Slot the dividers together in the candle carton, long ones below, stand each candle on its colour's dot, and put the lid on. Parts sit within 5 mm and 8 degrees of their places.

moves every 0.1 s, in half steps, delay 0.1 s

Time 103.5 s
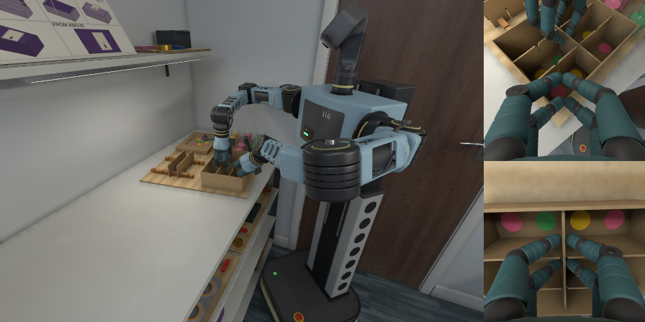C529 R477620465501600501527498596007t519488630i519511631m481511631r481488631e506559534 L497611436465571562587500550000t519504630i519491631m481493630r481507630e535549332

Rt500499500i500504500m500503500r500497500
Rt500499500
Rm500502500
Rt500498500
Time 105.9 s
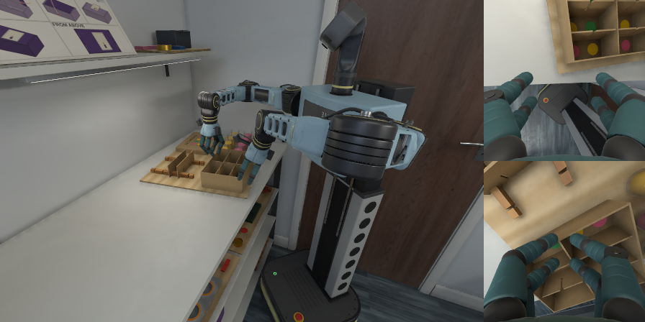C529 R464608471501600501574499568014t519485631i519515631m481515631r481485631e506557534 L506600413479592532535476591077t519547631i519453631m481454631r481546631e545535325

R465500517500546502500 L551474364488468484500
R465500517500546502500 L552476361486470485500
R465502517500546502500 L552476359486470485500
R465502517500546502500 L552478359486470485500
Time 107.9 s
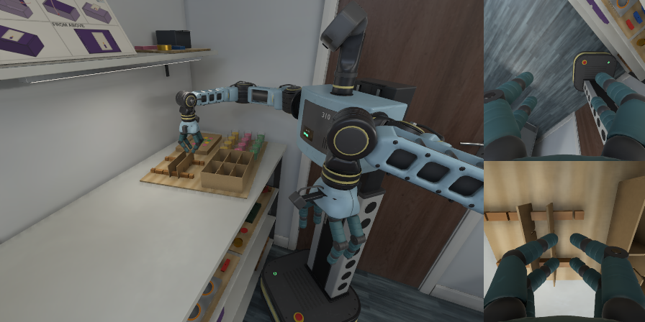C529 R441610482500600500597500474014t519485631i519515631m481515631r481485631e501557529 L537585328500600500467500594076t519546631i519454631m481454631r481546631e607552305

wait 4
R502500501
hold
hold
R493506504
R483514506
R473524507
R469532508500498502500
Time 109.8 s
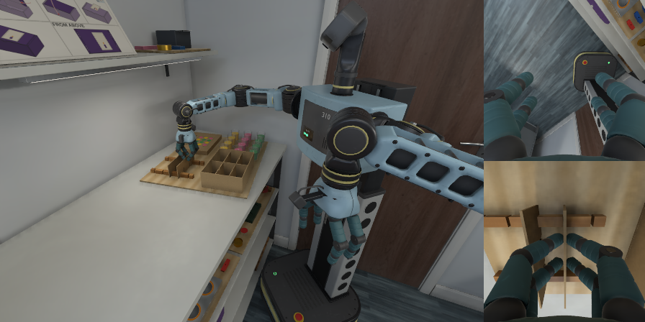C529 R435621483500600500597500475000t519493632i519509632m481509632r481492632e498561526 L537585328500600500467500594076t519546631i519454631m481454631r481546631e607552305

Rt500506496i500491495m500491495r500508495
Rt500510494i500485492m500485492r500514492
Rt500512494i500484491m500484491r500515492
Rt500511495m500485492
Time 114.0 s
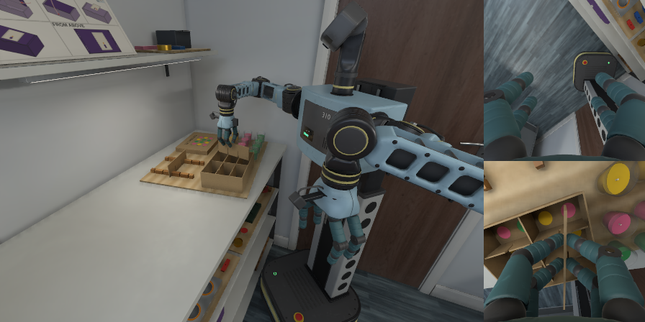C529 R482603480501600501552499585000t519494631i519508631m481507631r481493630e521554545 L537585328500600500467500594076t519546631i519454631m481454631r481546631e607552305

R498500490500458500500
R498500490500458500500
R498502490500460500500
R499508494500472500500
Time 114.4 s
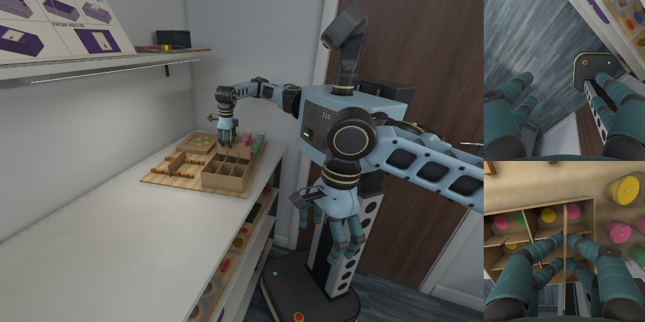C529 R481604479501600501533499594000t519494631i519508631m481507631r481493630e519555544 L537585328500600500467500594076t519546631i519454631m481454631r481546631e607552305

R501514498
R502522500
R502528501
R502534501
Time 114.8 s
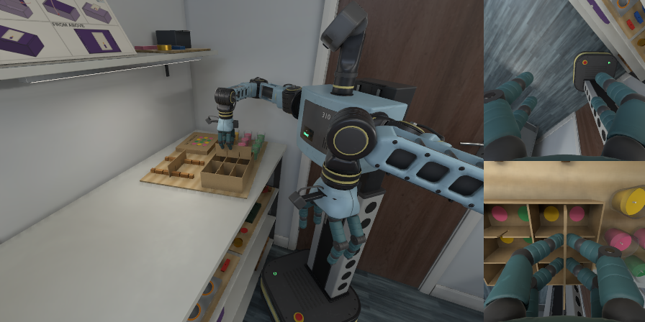C529 R481606478501600501524499597000t519494631i519508631m481507631r481493630e519555543 L537585328500600500467500594076t519546631i519454631m481454631r481546631e607552305

R502538501
R502536500
R502534501
R502536500
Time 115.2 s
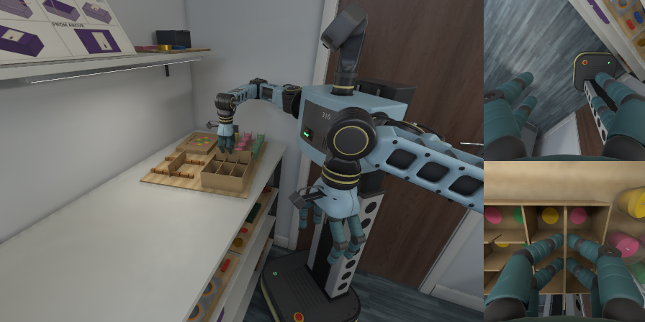C529 R481612478501600501524499597000t519494631i519508631m481507631r481493630e519556544 L537585328500600500467500594076t519546631i519454631m481454631r481546631e607552305

R502540501
R502538500
R502534501t500508497i500487494m500489495r500510496
Rt500503499i500496498m500496498r500503498
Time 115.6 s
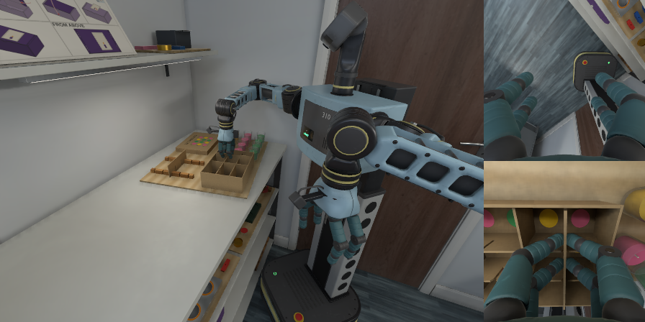C529 R481618478501600501524499597000t519494631i519508631m481507631r481493630e519557543 L537585328500600500467500594076t519546631i519454631m481454631r481546631e607552305

Rt500499500i500501500m500501500r500499500
Rt500497500i500503500m500503500r500497500
Rt500495500i500505500m500505500r500495500
Rt500492500i500507500m500507500r500493500
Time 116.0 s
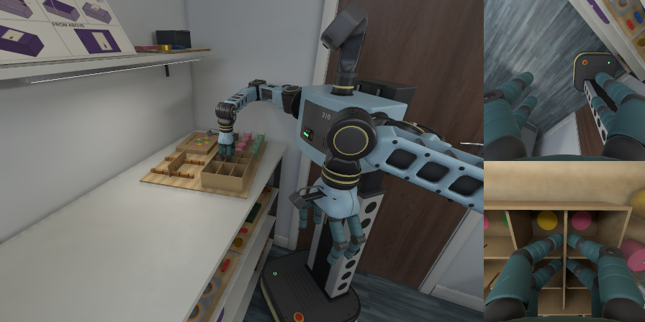C529 R481620478501600501524499597002t519492631i519510631m481509631r481491631e519557543 L537585328500600500467500594076t519546631i519454631m481454631r481546631e607552305

Ri500505500m500505500r500495500
Rt500496500i500502500
hold
hold
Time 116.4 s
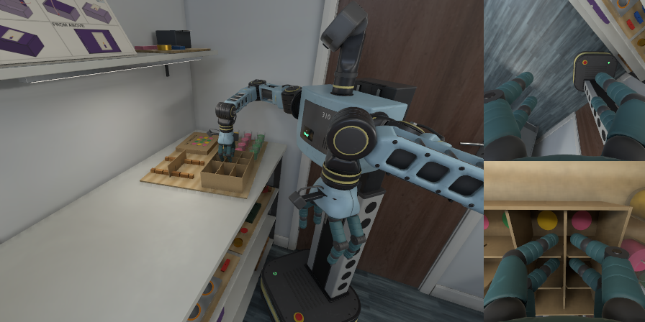C529 R481620478500600501524499597014t519485631i519515631m481515631r481485631e519557543 L537585328500600500467500594076t519546631i519454631m481454631r481546631e607552305

R500486500
R500468500
R496440501500506500500
R488422503500514500500
R467432506500532500500
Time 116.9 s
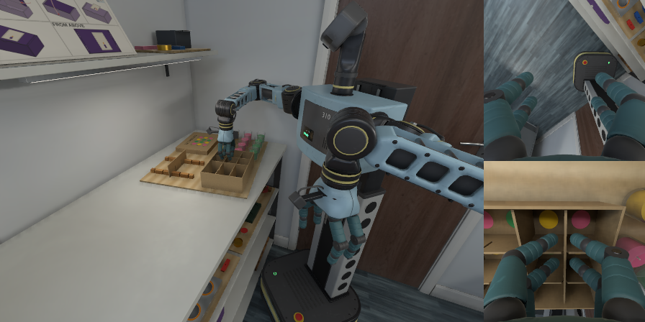C529 R480615478500600501525499597014t519485631i519515631m481515631r481485631e519556543 L537585328500600500467500594076t519546631i519454631m481454631r481546631e607552305

R445454510500550500500
R428480510500566500500
R422494511499572502500e466498480 Le500500500
R420502511500576502500
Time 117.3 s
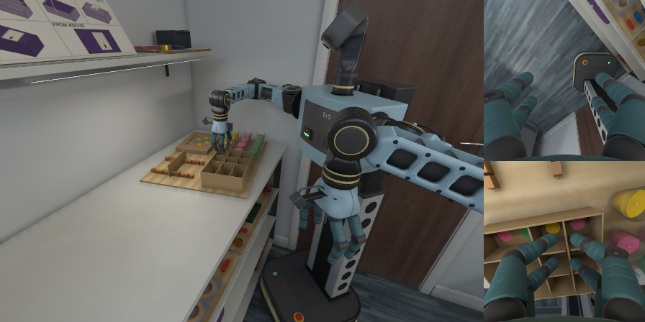C529 R472607479501600501549499587014t519485631i519515631m481515631r481485631e515556541 L537585328500600500467500594076t519546631i519454631m481454631r481546631e607552305

R419502514500576502500
R419502514500576502500
R418502512500576502500
R420504511500574502500
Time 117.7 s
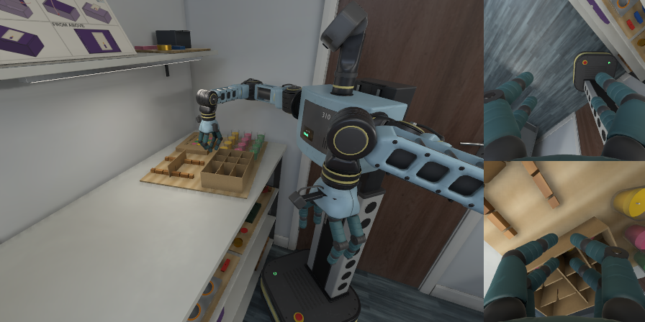C529 R459608481501600500580499560014t519485631i519515631m481515631r481485631e509556537 L537585328500600500467500594076t519546631i519454631m481454631r481546631e607552305

R420504511500574502500
R420504511500576502500
R418504512501576504500
R418504512501576504500
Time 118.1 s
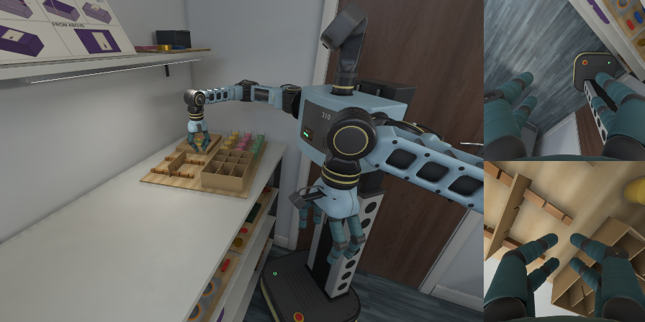C529 R446608482501600500597499524014t519485631i519515631m481515631r481485631e503557531 L537585328500600500467500594076t519546631i519454631m481454631r481546631e607552305

R420504511501574504500
R431504511500566502500e466496461
R443504510500554502500
R463502507500536502500
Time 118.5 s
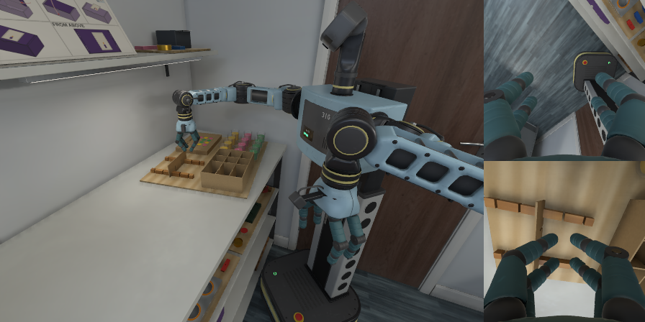C529 R434609484501600500599499486014t519485631i519515631m481515631r481485631e497557525 L537585328500600500467500594076t519546631i519454631m481454631r481546631e607552305

hold
hold
hold
hold
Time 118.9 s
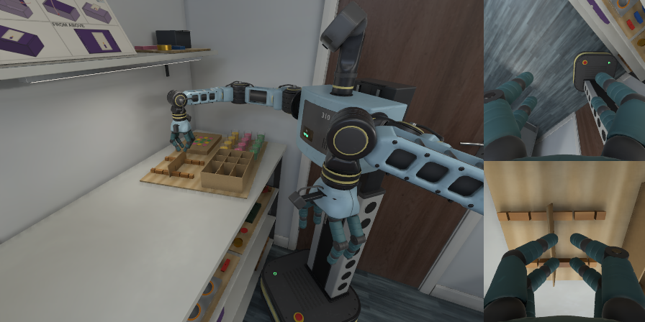C529 R430609484500600500597500474014t519485631i519515631m481515631r481485631e496557524 L537585328500600500467500594076t519546631i519454631m481454631r481546631e607552305

R492506502
R483514504
R473524507
R469532510
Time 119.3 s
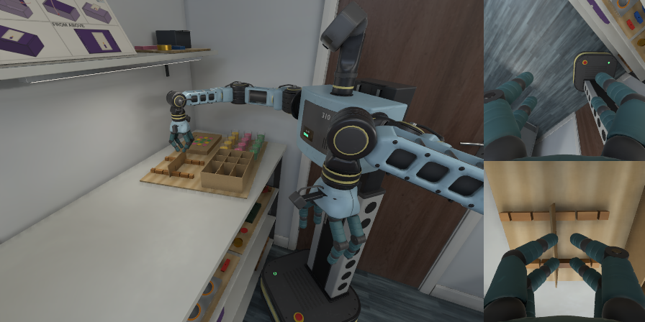C529 R428611485500600500597500474014t519485631i519515631m481515631r481485631e495557522 L537585328500600500467500594076t519546631i519454631m481454631r481546631e607552305

R475538508
R485542506t500505500i500495500m500496500r500504500
R495542503
R500538500t500505500m500496500r500504500
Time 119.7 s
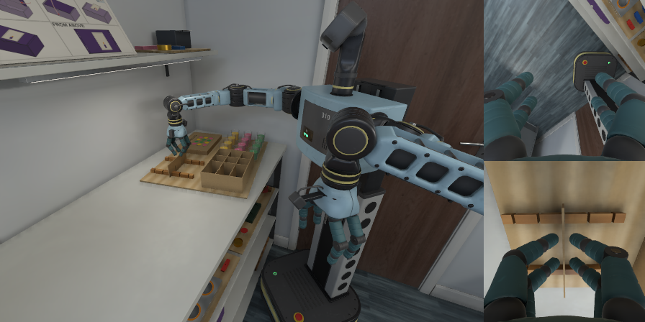C529 R425618486501600500597500474008t519488631i519512631m481513631r481487631e493559519 L537585328500600500467500594076t519546631i519454631m481454631r481546631e607552305

R502524500t500506500i500495500m500495500r500504500
R502514500t500505500i500495500r500504500
Rt500505500i500495500m500495500r500504500
Rt500500499i500501500m500495500r500504500
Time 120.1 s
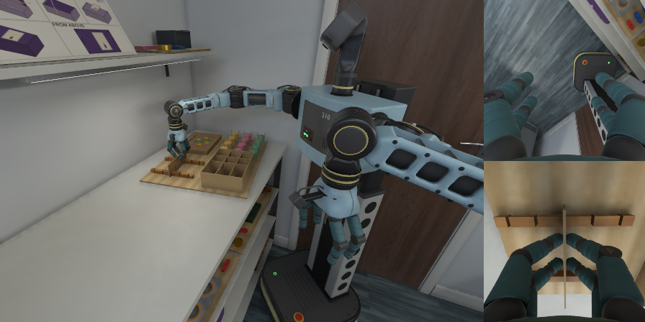C529 R425621486500600500597500474000t519492632i519508631m481509631r481491631e493560519 L537585328500600500467500594076t519546631i519454631m481454631r481546631e607552305

Rt500502499i500498499m500499500r500501500
Rt500506497i500492496m500493497r500506497
Rt500511496i500485494m500488494r500512494
R502500501t500512494i500482491m500484491r500515492
R502496501i500483492
R502484501t500511495m500485492
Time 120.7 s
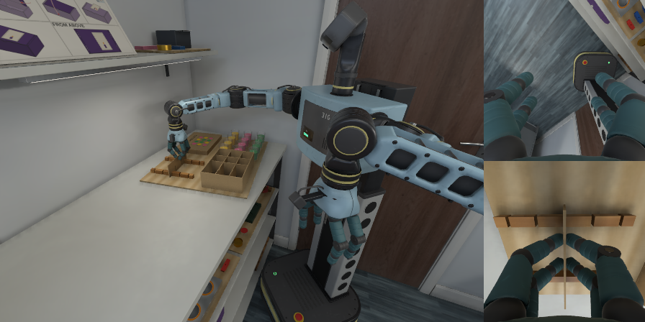C529 R425621486500600500597500474000t519494631i519507631m481507631r481493630e493560519 L537585328500600500467500594076t519546631i519454631m481454631r481546631e607552305

R502464501
R502434500
R504410499
R509392496500496500500
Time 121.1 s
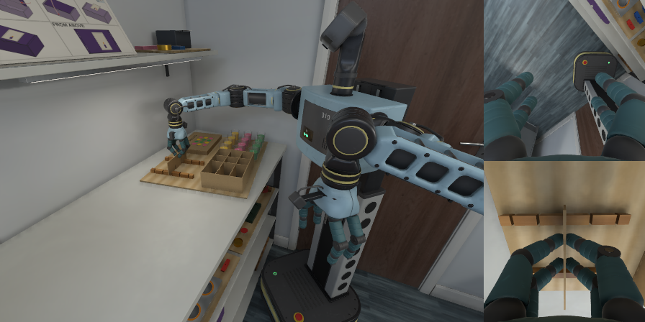C529 R425615486500600500597500474000t519494631i519507631m481507631r481493630e494558520 L537585328500600500467500594076t519546631i519454631m481454631r481546631e607552305

R520392489500488500500
R537416476500476500500
R553448466500464500500
R566474459500454500500
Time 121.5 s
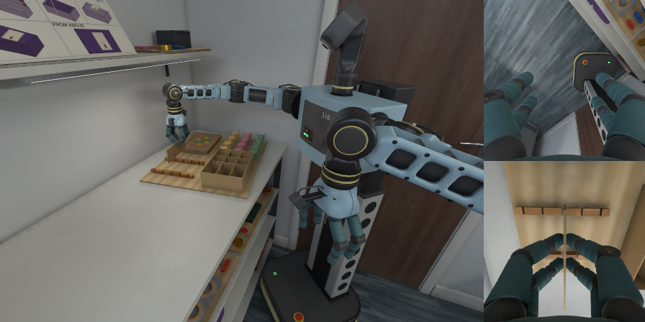C529 R428600484499600500598501481000t519494631i519507631m481507631r481493630e495554522 L537585328500600500467500594076t519546631i519454631m481454631r481546631e607552305

R571490456500450500500
R573498453500448498500
R574502451500448498500
R574502451500448498500
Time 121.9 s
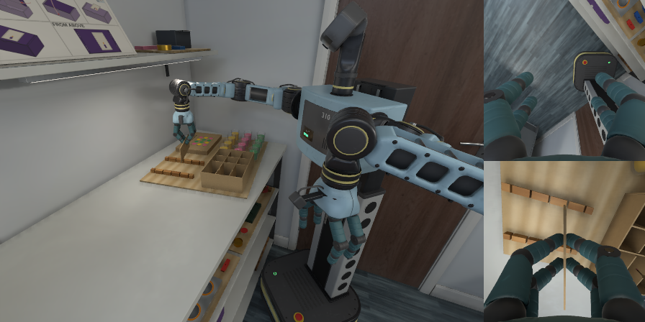C529 R438598477499600500600501507000t519494631i519507631m481507631r481493630e498554525 L537585328500600500467500594076t519546631i519454631m481454631r481546631e607552305

R574502451500448498500
R573502453500448498500
R573502453500448498500
R573502453500448498500
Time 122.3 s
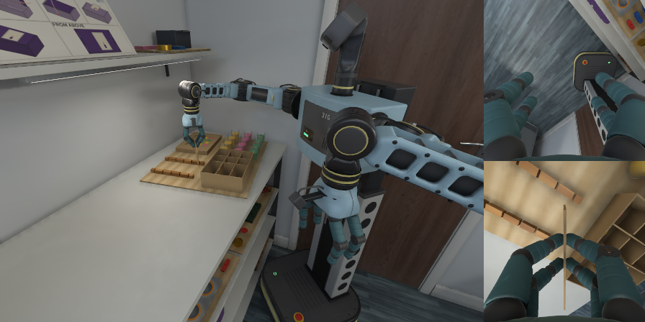C529 R449598469499600500594501534000t519494631i519507631m481507631r481493630e499554527 L537585328500600500467500594076t519546631i519454631m481454631r481546631e607552305

R575502453500448498500
R575502453500448498500
R575502453500448498500e499496496
R573500453500448498500e494494493
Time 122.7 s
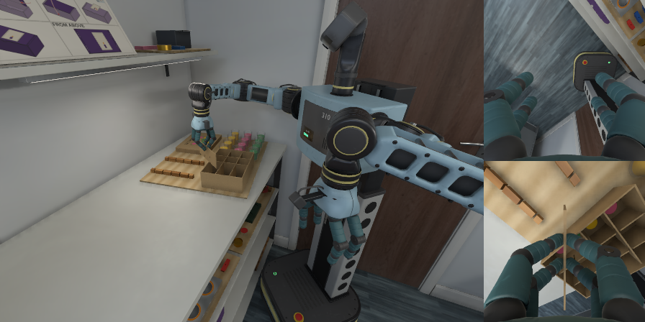C529 R461599462499600500581500559000t519494631i519507631m481507631r481493630e499555527 L537585328500600500467500594076t519546631i519454631m481454631r481546631e607552305

R571500454500450500500
R564500457498456500500
R553500464498464500500
R535500477500476498500
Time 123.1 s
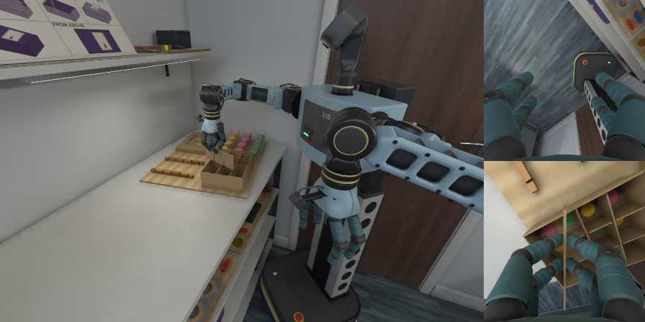C529 R471599455499600500563500578000t519494631i519507631m481507631r481493630e498554526 L537585328500600500467500594076t519546631i519454631m481454631r481546631e607552305

R520500489500486498500
hold
hold
hold
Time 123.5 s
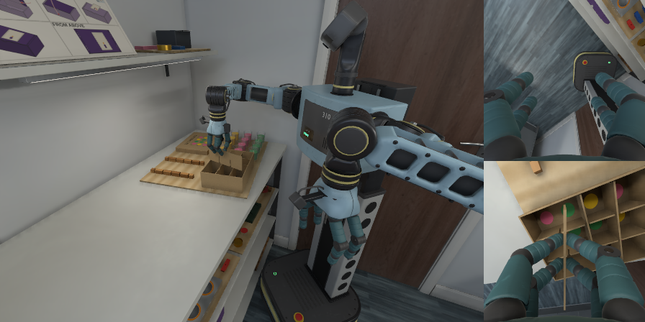C529 R474599453500600500556500583000t519494631i519507631m481507631r481493630e497554525 L537585328500600500467500594076t519546631i519454631m481454631r481546631e607552305

R502508501
R502518501501498498500
R502524500
R502526500502496500500
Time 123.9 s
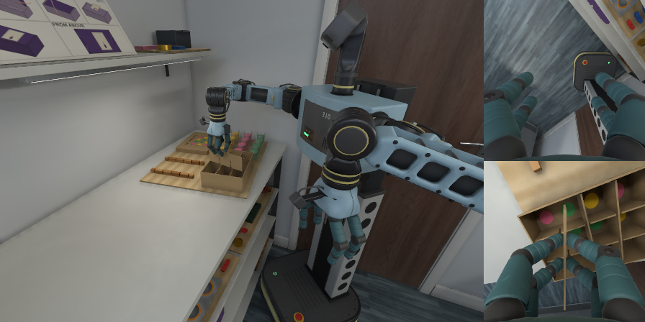C529 R475601453501600500555499583000t519494631i519507631m481507631r481493630e497555525 L537585328500600500467500594076t519546631i519454631m481454631r481546631e607552305

R500520498500488500500
R499512496500476500500
R499504494500466500500
R498500492500458500500
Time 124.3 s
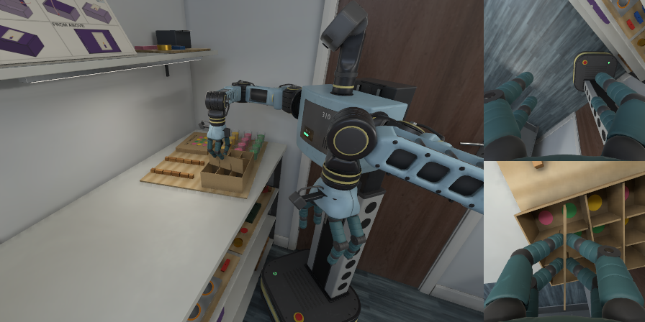C529 R474604452501600501547499588000t519494631i519507631m481507631r481493630e497556524 L537585328500600500467500594076t519546631i519454631m481454631r481546631e607552305

R498500492500458502500
R498502492500460500500
R499508496500472500500
R500514498
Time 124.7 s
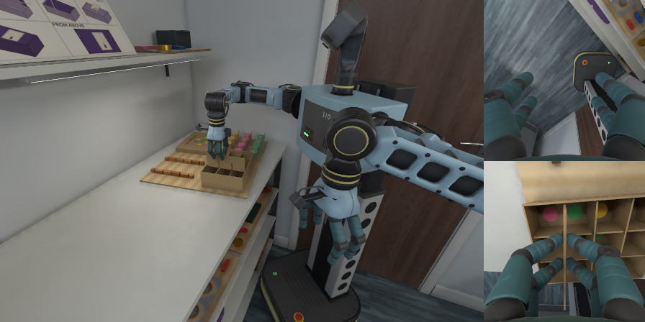C529 R474604451500600501527499596000t519494631i519507631m481507631r481493630e496556523 L537585328500600500467500594076t519546631i519454631m481454631r481546631e607552305

R502522500
R502528500
R502534501
R502538501
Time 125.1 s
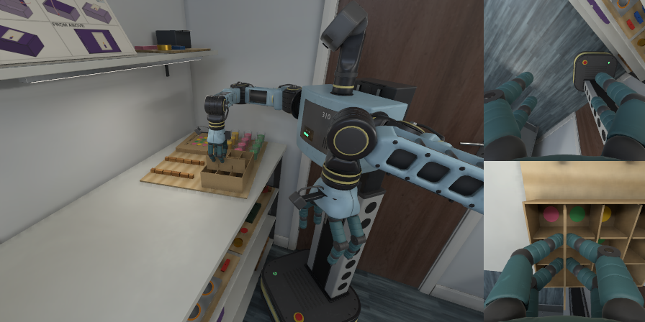C529 R474608451501600501525499597000t519494631i519507631m481507631r481493630e496557523 L537585328500600500467500594076t519546631i519454631m481454631r481546631e607552305

R500538502
R502534501
R502536501
R502540501
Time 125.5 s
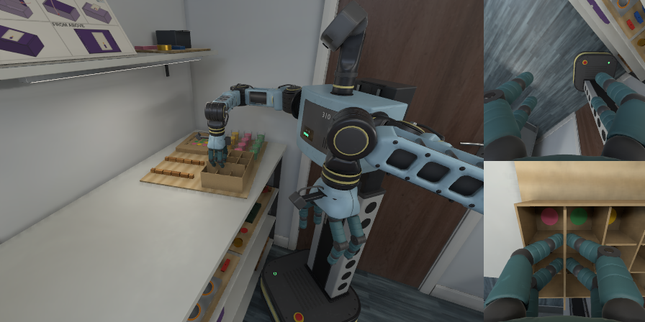C529 R474614451501600501525499597000t519494631i519507631m481507631r481493630e496559523 L537585328500600500467500594076t519546631i519454631m481454631r481546631e607552305

R500538502
R500534502t500507497i500487494m500488494r500511495
Rt500503499i500495498m500496498r500504498
R502510501t500499500i500501500m500501500r500499500
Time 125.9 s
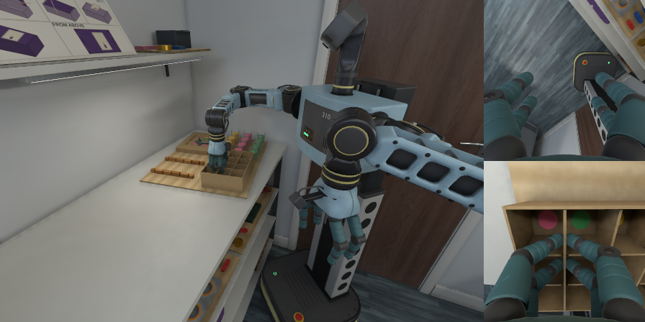C529 R474619451501600501525499597000t519493631i519508631m481508631r481493630e496561523 L537585328500600500467500594076t519546631i519454631m481454631r481546631e607552305

Rt500497500i500503500m500503500r500497500
Rt500495500i500505500m500505500r500495500
Rt500492500i500507500m500507500r500492500
Rt500494500i500505500m500505500r500495500
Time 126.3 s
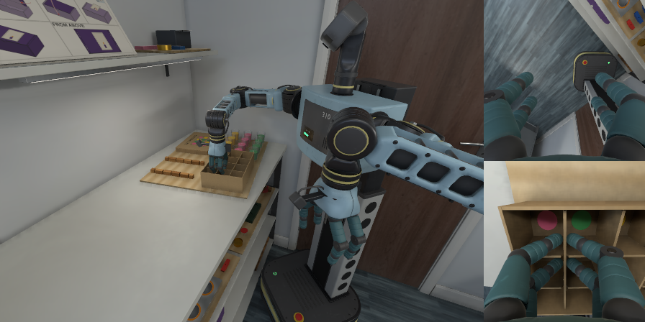C529 R474620451500600501525499597008t519488631i519512631m481512631r481488631e496561523 L537585328500600500467500594076t519546631i519454631m481454631r481546631e607552305

hold
hold
hold
R502484501e498486499
R500466502e498480500
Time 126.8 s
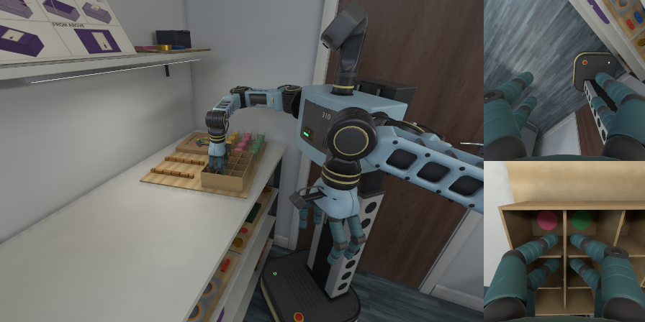C529 R474619451501600501525499597014t519485631i519515631m481515631r481486631e496561523 L537585328500600500467500594076t519546631i519454631m481454631r481546631e607552305

R500438502e498476500
R502420501e498474500
R502418501
R502430500
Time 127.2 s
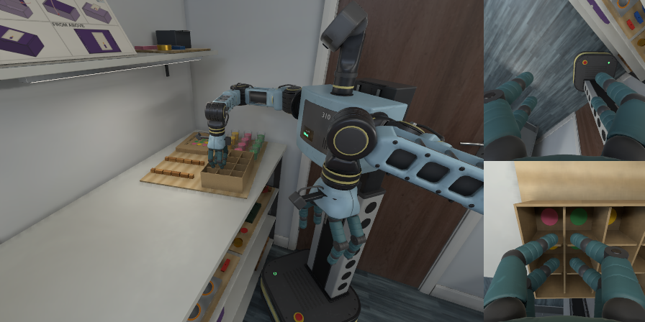C529 R474609451500600501525499597014t519485631i519515631m481515631r481486631e496557523 L537585328500600500467500594076t519546631i519454631m481454631r481546631e607552305

R502456500
R502476500500500500500
hold
hold
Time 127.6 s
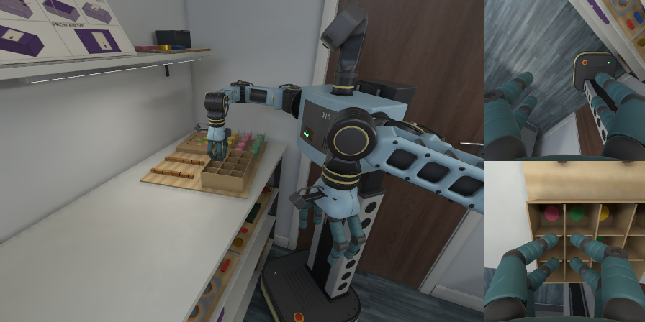C529 R474604451500600501525499597014t519485631i519515631m481515631r481486631e496555523 L537585328500600500467500594076t519546631i519454631m481454631r481546631e607552305

hold
hold
B501503497
B502513489
B504527477
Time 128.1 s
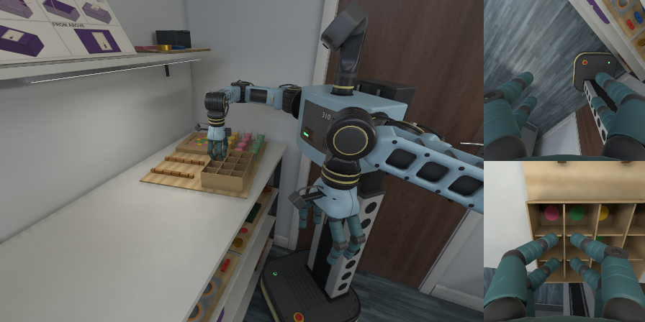C529 R474604451500600501526499597014t519485631i519515631m481515631r481486631e497555522 L536585327500600500468500595076t519546631i519454631m481454631r481546631e606552303

B506541465
B509551456
R502498493 B510558451
B511559450
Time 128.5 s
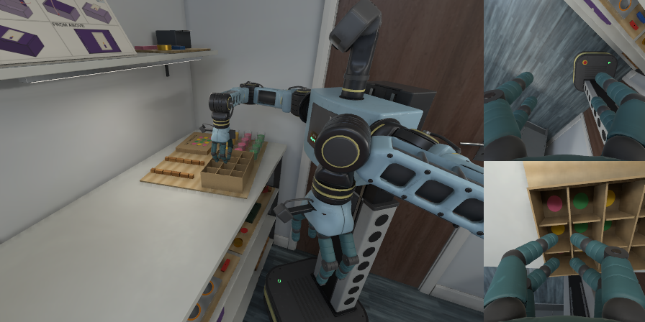C529 R480603444500600501537499593014t519485631i519515631m481515631r481486631e511555512 L527585314500600500479500598076t519546631i519454631m481454631r481546631e594552282

B510556452
B509549457
B507539466
B504526478
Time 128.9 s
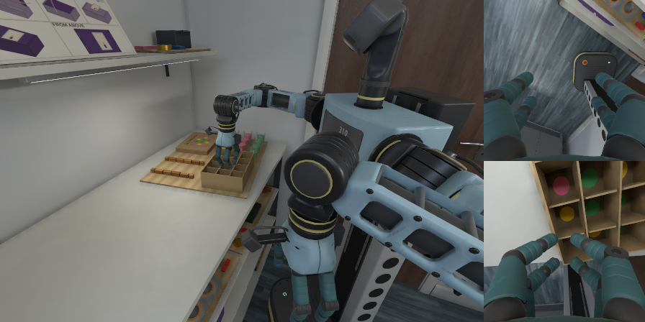C529 R485603436500600501548499588014t519485631i519515631m481515631r481486631e524555501 L516585301500600501491499600076t519546631i519454631m481454631r481546631e578552262

B502512490
hold
hold
hold
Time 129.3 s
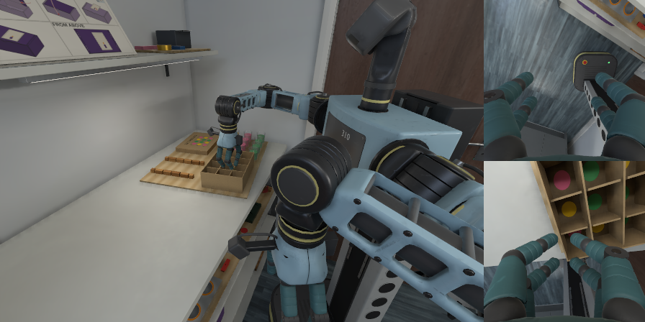C529 R485604436500600501550499587014t519485631i519515631m481515631r481486631e526555499 L514585300500600500493500600076t519546631i519454631m481454631r481546631e575552259

hold
hold
hold
hold
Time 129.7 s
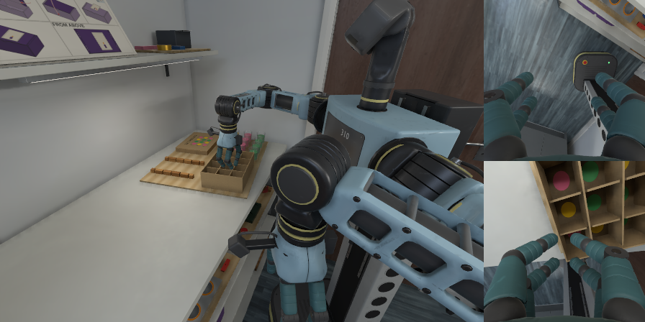C529 R485603435500600501550499587014t519485631i519515631m481515631r481486631e526555499 L514585299500600500493500600076t519546631i519454631m481454631r481546631e575552259

hold
R508500515500498500500t500494500i500506500m500506500r500493501
R513502528t500485500i500515500m500515500r500484501
R526504555500494500500r500485500
